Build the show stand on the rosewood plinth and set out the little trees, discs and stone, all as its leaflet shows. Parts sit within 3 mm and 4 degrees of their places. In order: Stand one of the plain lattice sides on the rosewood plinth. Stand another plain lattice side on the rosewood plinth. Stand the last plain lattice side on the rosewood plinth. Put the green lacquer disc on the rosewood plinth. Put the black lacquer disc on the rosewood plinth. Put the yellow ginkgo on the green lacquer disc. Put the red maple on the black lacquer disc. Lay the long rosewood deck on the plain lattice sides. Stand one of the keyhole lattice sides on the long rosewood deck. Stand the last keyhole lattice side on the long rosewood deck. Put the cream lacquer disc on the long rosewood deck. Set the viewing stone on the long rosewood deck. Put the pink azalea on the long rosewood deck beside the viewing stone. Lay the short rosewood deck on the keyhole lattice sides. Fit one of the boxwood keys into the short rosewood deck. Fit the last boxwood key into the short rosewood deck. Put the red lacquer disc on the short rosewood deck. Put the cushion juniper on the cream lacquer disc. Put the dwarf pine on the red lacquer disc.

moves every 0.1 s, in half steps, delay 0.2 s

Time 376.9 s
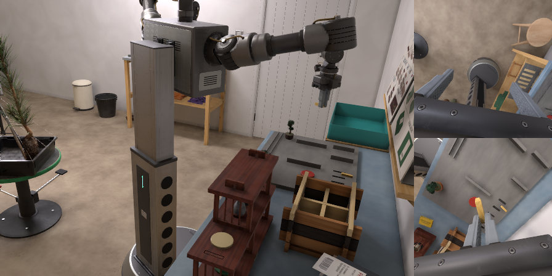C524 R620611580500600500588501547009e601533524 L479585735500600500594500465110e418510748

R500498498500498500500
hold
R500500500
hold
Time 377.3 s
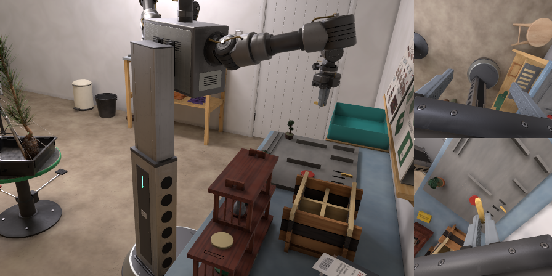C524 R620611580500600500587500550009e601533524 L479585735500600500594500465110e418510748

B500500498
B500500491
B500500480
B500500469
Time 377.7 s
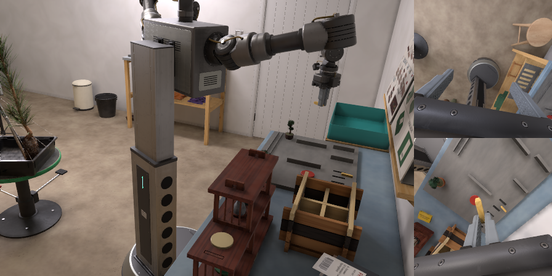C524 R619610578500600500588501548009e600532523 L480585735500600500593500464110e419510749

R501502496 L503498497 B500500459
B500500449
R501500496 B500500441
L501500498 B500500434
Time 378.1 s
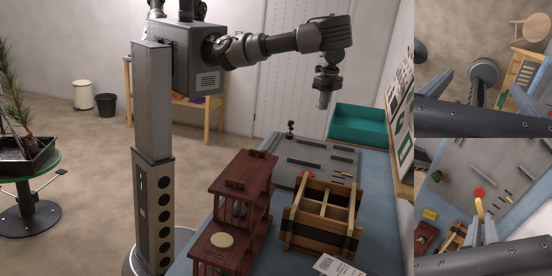C524 R614611559499600500593501537009e590533508 L497585732500600500588500453110e435510753

B500500427
R498500499 B500500422
B500500418
B500500415
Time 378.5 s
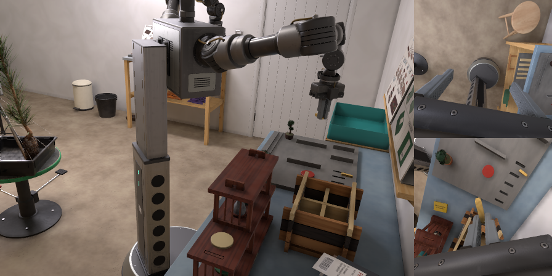C524 R600611529499600500599501517009e567533485 L522585723500600500576500435110e465510756

B500500416
L500500500 B500500415
B500500418
B500500420
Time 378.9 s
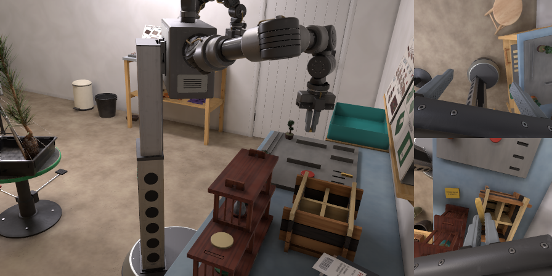C524 R577611499500600500600501493009e535533465 L548585706500600500558500419110e501510752

B500500427
B500500433
L499500502 B500500439
R500498502 B500500448
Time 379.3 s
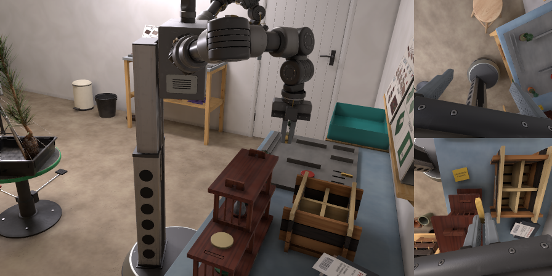C524 R555611480500600500597500474009e502533454 L565585689500600500542500409110e531510741

B500500457
L499500502 B500500467
B500500476
R502500501 B500500488
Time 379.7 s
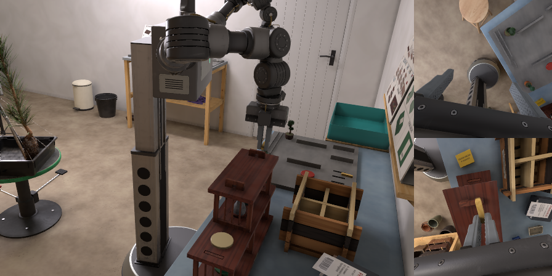C524 R538611470500600500592500462009e482533450 L574585676500600500530500405110e548510732

R503500503 L499500504
L499500504
hold
hold
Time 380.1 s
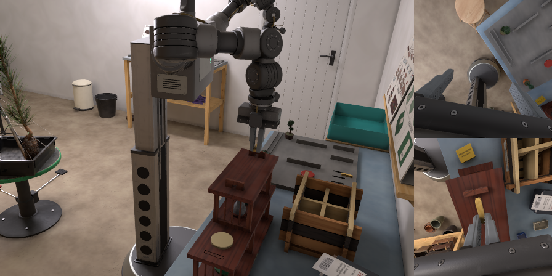C524 R535611469500600500592500460009e479533450 L576585674500600500528500404110e550510731

R500500498
hold
hold
hold
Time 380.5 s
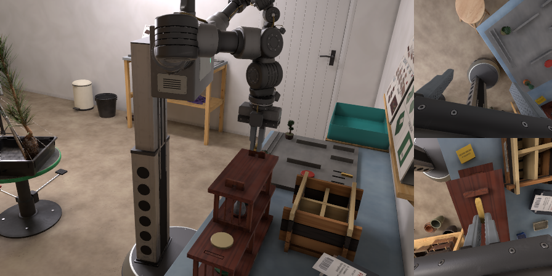C524 R535611469500600500592500460009e479533450 L575585674500600500528500404110e550510731

hold
R498508500
R496520499500502500500
R491534496
